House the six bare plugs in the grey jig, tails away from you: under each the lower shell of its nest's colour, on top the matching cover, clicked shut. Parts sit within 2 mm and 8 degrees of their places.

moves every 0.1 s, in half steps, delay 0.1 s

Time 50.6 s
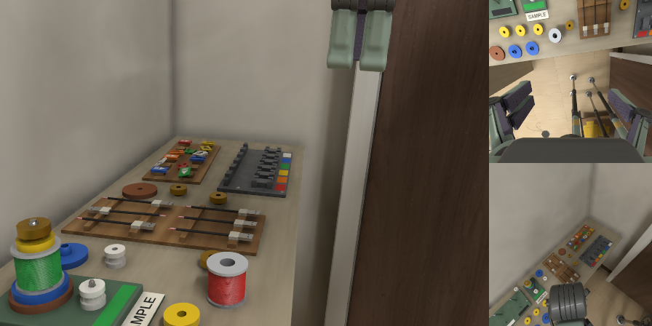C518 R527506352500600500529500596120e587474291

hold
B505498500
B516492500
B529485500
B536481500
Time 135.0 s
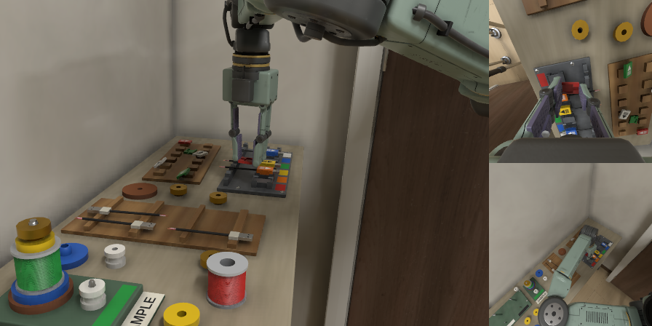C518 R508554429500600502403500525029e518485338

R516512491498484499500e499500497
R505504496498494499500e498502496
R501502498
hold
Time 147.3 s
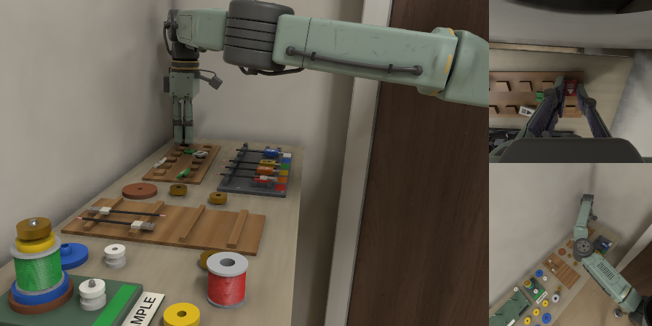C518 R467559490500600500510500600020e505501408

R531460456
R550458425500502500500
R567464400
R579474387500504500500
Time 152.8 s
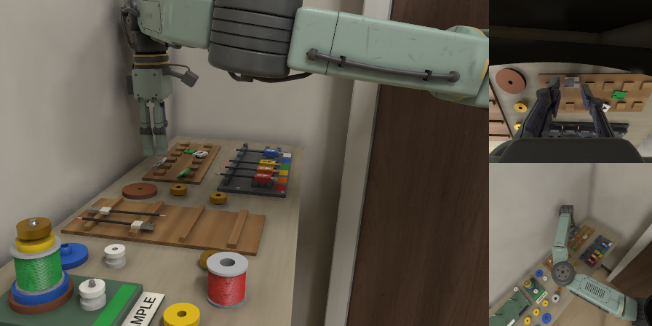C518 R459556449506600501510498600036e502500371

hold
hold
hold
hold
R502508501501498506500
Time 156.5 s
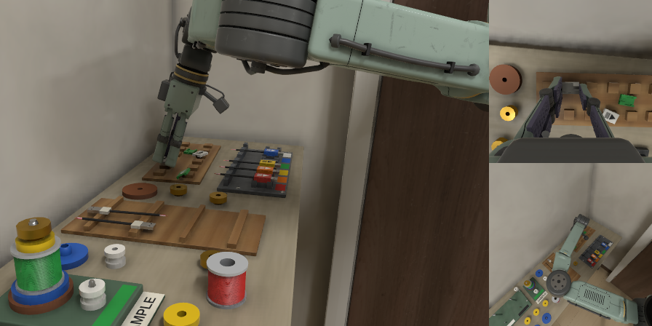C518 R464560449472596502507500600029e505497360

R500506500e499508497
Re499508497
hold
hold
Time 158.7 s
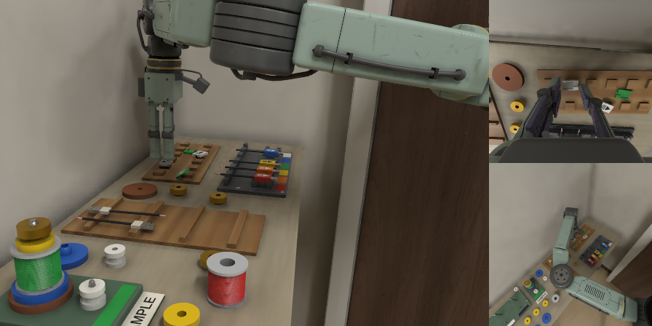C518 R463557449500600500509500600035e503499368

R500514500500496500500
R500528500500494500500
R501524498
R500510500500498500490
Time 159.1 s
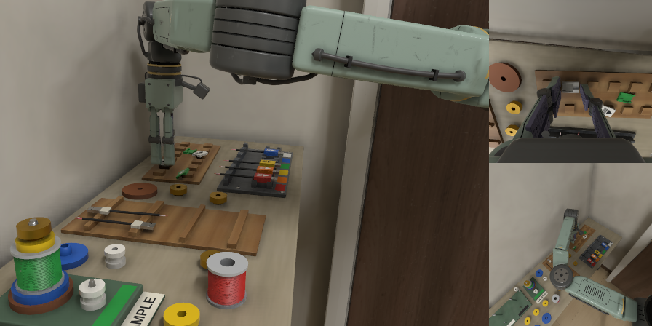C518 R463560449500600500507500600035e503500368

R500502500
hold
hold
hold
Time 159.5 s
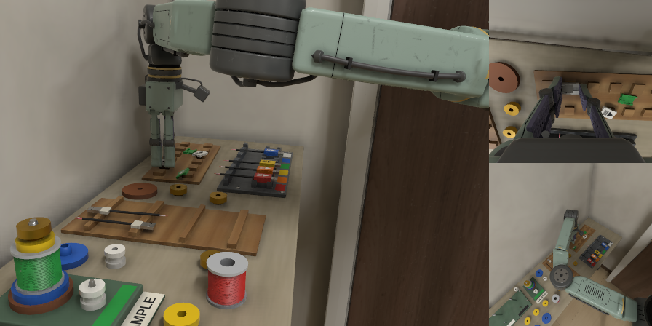C518 R463561449500600500506500600030e503501368

R500500500500500500493
hold
R500492500
R503482502500498500500
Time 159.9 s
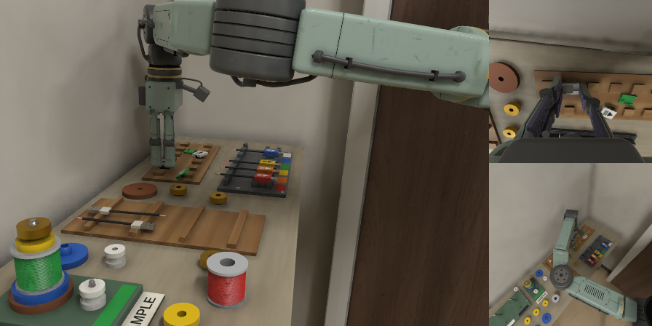C518 R463560449500600500506500600029e503501368

R518468510500488500500
R538460522500472500500
R565458536500450500500
R586462548500434500500
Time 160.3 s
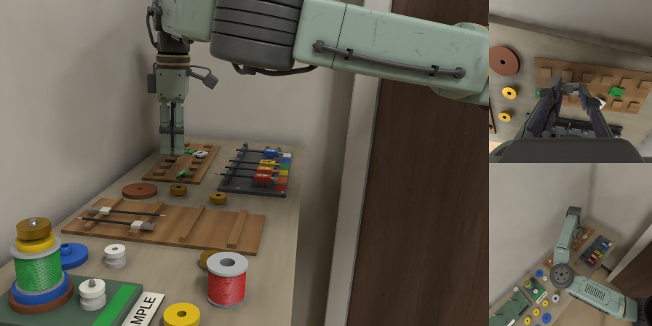C518 R470553453500600500487500599029e503496369

R598472556500426500500
R604484557501422498500
R602496556501420498500
R604502557501418498500
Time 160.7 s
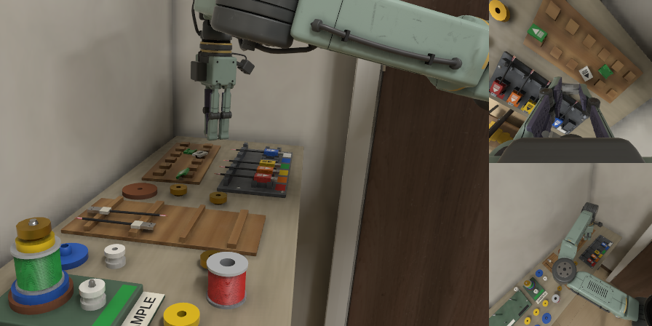C518 R491549464499600500438500578029e504490374

R604510557501420498500
R599520554501422498500
R589526547501430498500
R573528538501442498500
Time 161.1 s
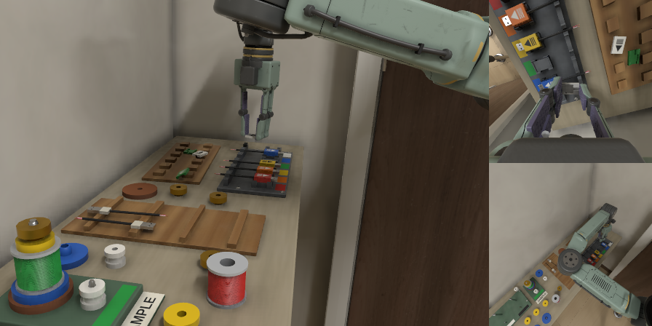C518 R509552474499600500408500540029e504487382

R549524527500460500500
R527518517500476500500
R513508506
R506504502501496498500
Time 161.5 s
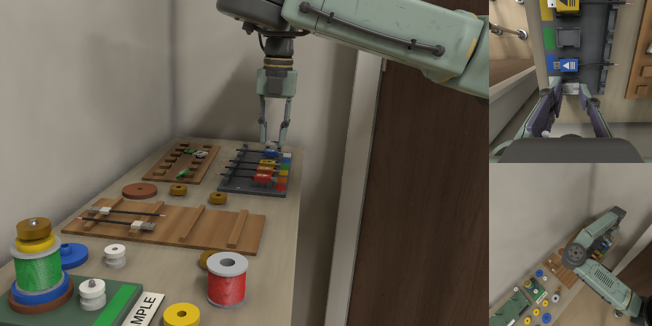C518 R519556479500600500401500515029e504487390

hold
hold
R497504501
R498508499
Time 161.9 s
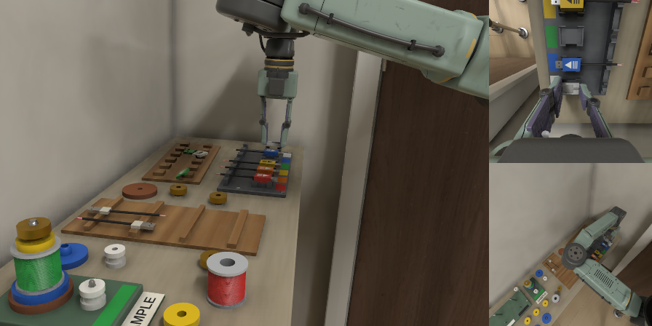C518 R519556479500600500401500515029e504487390

R500510500
R500510500
R500508500
hold
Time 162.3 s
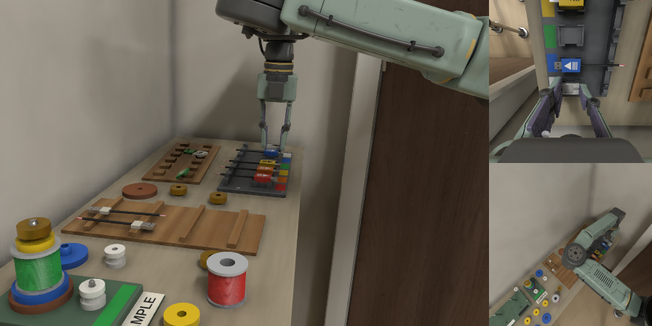C518 R519559479500600500401500515029e504488390

hold
R500500500
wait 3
R500500500500500500510
R500500500500500500506
hold
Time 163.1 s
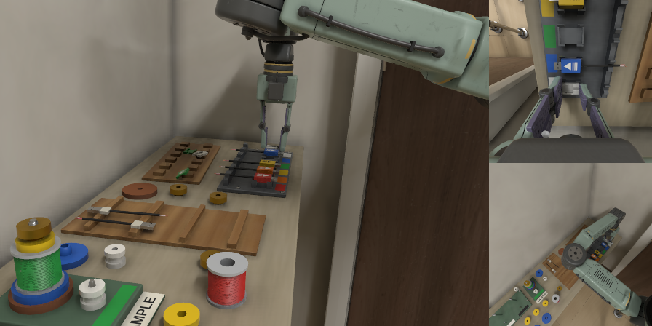C518 R519559479500600500401500515031e504488390

hold
R500496500
R500488500
R492478487500506500484
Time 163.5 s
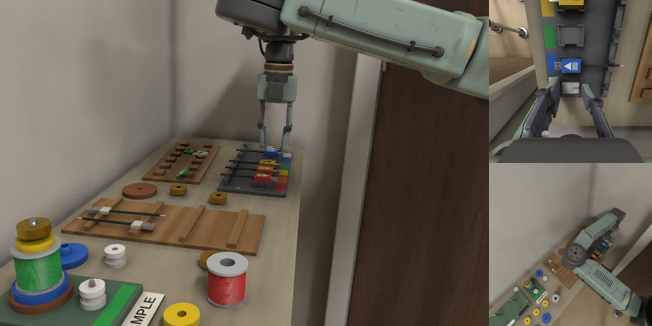C518 R519558479500600500401500515036e504488390

R480474462500518500500
R463474431500530500500e501500425
R450474404500542500500e505506399
R441476389498550499500
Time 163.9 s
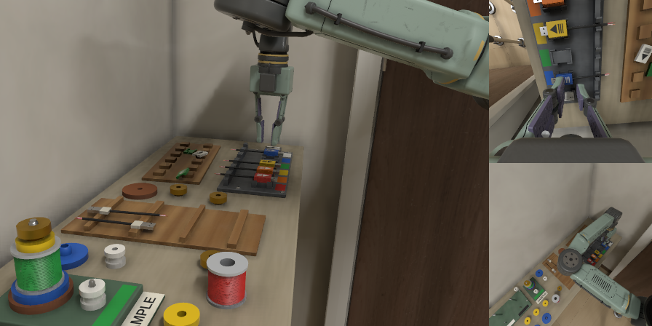C518 R512552466500600501406500534021e504487376

R440478383498554499500
R438482382500554500500
R435488380499554502500
R435494380497554501500
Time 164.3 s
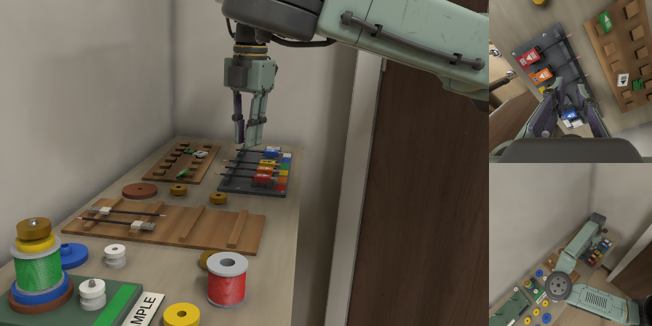C518 R499548442500600501425499566021e509490352

R438500382497554501500
R438502382498554499500
R437502381500556500500
R435502380500556500500
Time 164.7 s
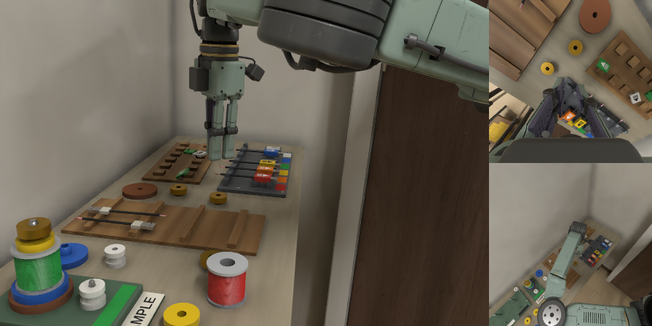C518 R486548418500600501455499590021e518495333

R437504381499554502500
R437512381497554501500
R439524385497554501500
R445532394497550501500
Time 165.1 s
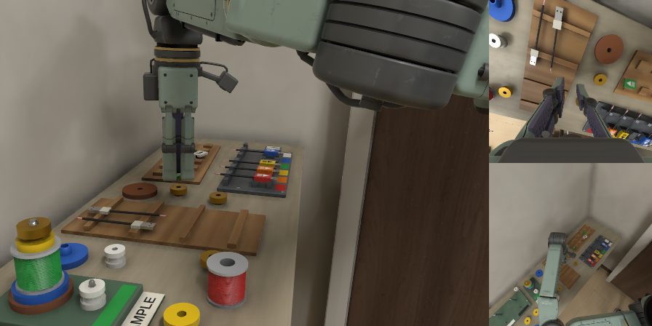C518 R474551394500600500492500600021e527500322

R456530413499542502500
R466526437499530502500
R481518465500518500500
R490512486
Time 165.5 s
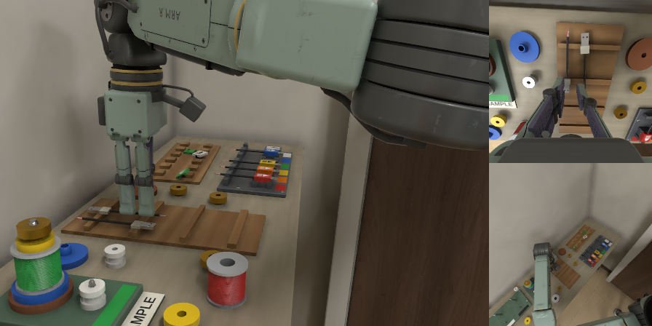C518 R466556380500600501514499599021e531504317

hold
R499500502499500502500
hold
hold
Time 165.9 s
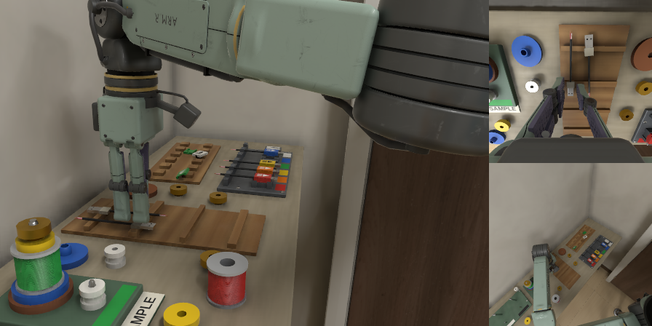C518 R466557380500600500515500599021e531504317

hold
R500514500
R499526502
R499526502
R499512502500500500489
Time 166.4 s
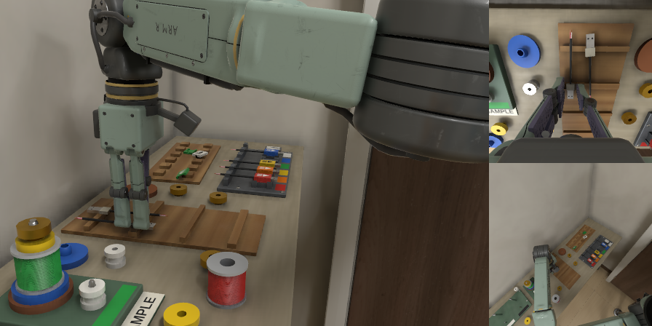C518 R466560380500600500515500599021e531506317

hold
hold
hold
R500500500500500500494
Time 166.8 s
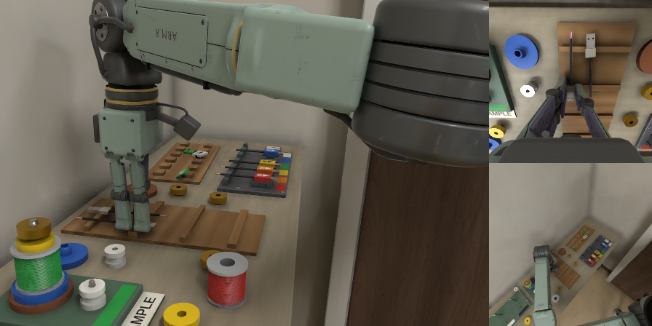C518 R466561380500600500515500599015e531506317

hold
R500498500500500500494
R500490500500500500504
R502480504
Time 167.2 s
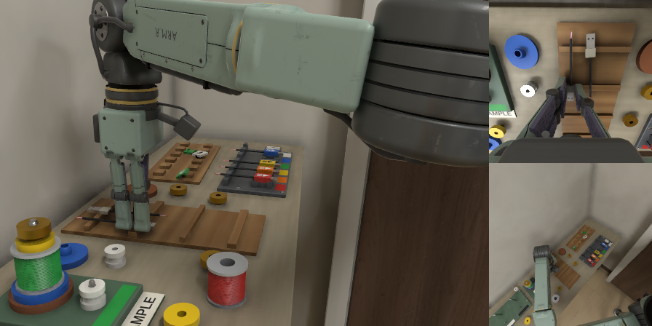C518 R466560380500600500515500599014e531506317

R512470521
R524462546
R541460577
R553464600
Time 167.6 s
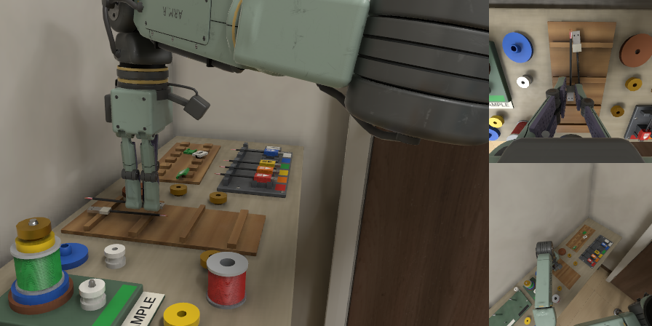C518 R469554386500600500515500599014e530503318

R561472613
R563480619
R565490620
R562494618
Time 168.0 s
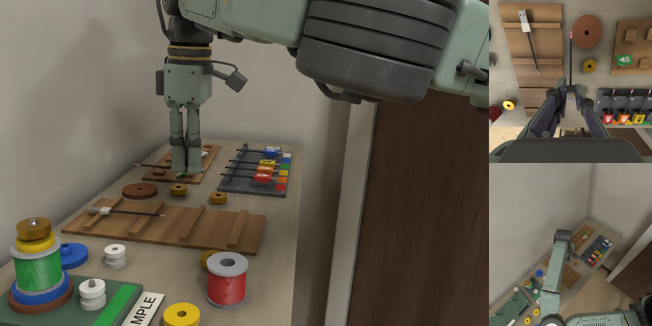C518 R483549412500600499515501599014e520497330

R562498618e450496575
R565500620
R563502617
R563502617
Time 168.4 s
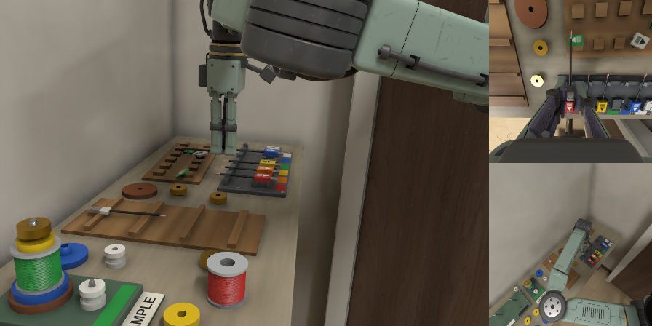C518 R496548436500600499515501599014e510495347

R564502622
R563504619
R563506619
R563508617
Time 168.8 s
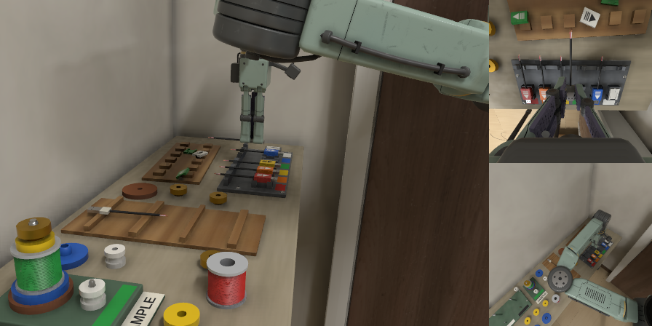C518 R509549461500600499515501599014e504493371

R554518601
R545526582
R528530554
R512526528
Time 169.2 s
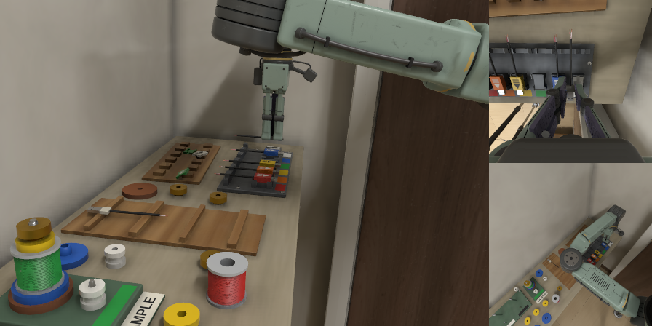C518 R519554478500600499515501599014e503494389

R503516509
hold
hold
R499500497
hold
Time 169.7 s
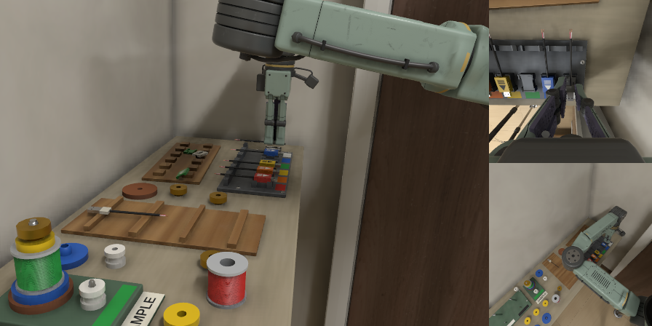C518 R519556479500600500515500599014e502495390

R498504499
R497510501
R497512501
R500510500
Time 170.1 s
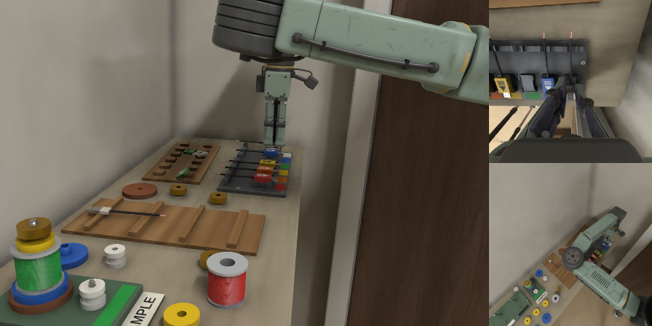C518 R519557479500600500515500599014e502496390

R500508500
R500506500
hold
hold
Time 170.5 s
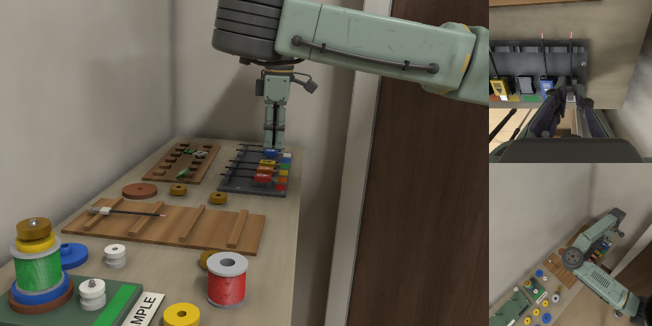C518 R519559479500600500515500599014e502497390

R500500500500500500510
R500500500500500500506
hold
hold
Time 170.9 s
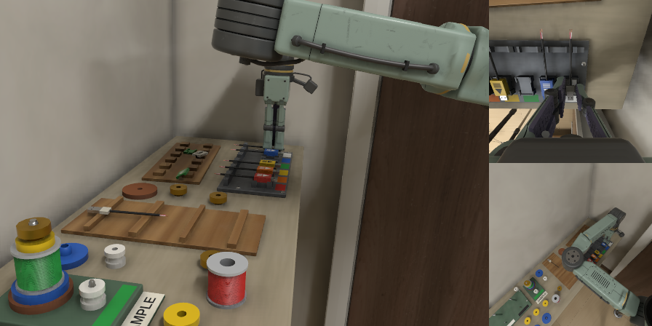C518 R519558479500600500515500599021e502497390

hold
R500492500
R498482499500496500506
R480474494500482500500
R456472486500462500500
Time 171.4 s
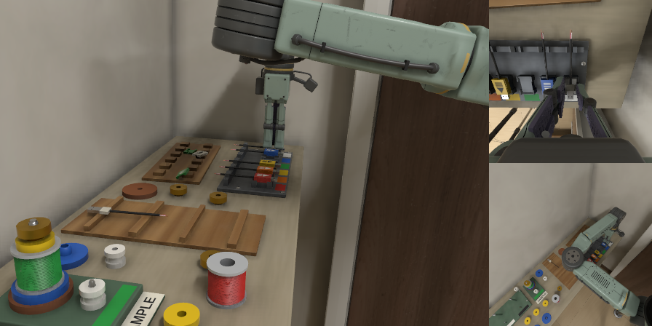C518 R519557479500600500514500599021e502496390

R429470480500440500500
R415470475500426500500
R405478473500418500500
R403492472500416500500
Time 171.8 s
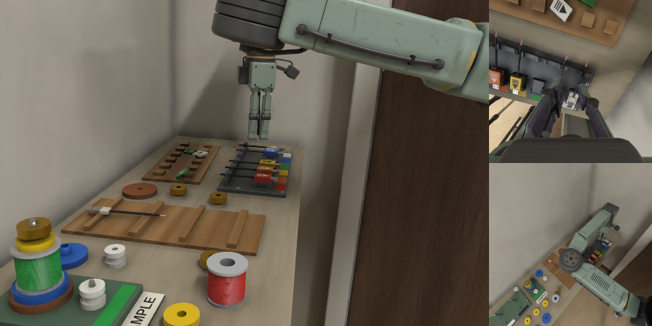C518 R504550474500600500470500595027e503491383

R401502470500414500500
R407506472499418502500
R423520478499432502500
R441534483499448502500
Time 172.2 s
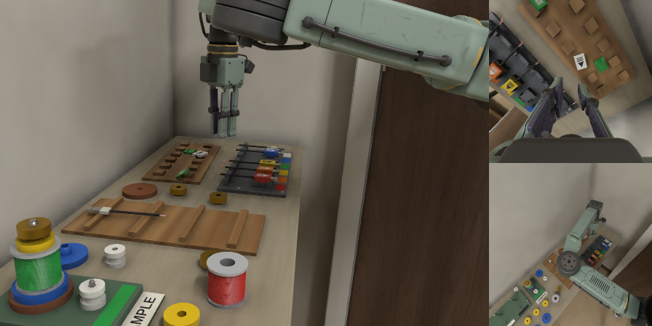C518 R485551469500600500422501563027e503491381

R466536489502470501500
R485524494502486501500
R498510499
hold
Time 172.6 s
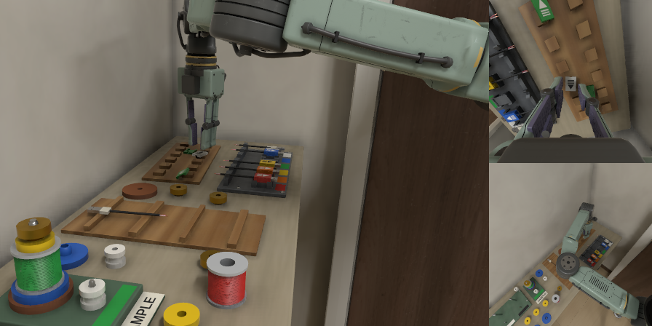C518 R478556467500600500411500546027e503493380

hold
hold
hold
R499514502
R499528502
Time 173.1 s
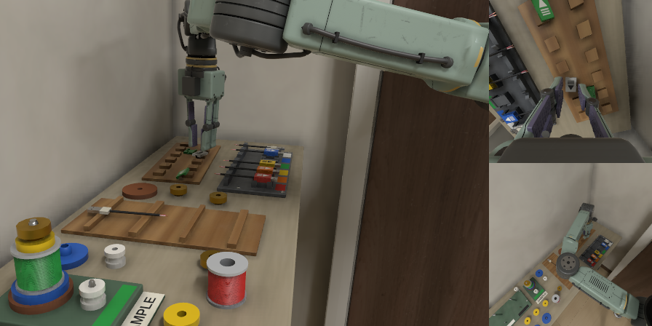C518 R479557467500600500411500547027e503493380

R500526500
R502510501500500500486
hold
R500500500
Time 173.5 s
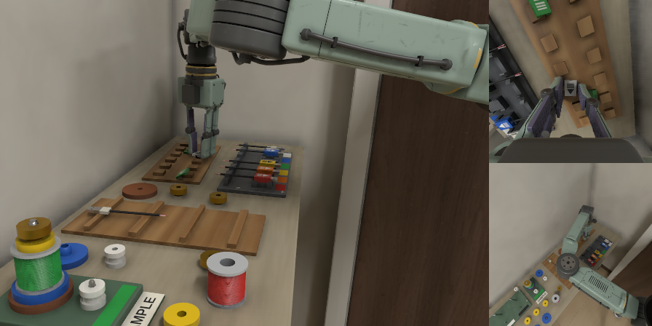C518 R479561467500600500412500547024e502495380

hold
hold
hold
R500500500
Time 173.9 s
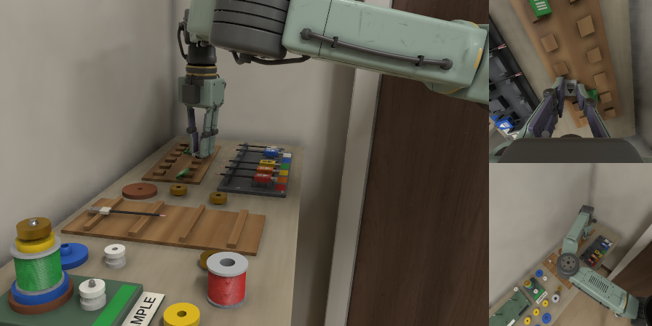C518 R478561467500600500412500547021e502495380

R500492500
R502480501500502500500
R512462504500510500500
R526452508500524500500
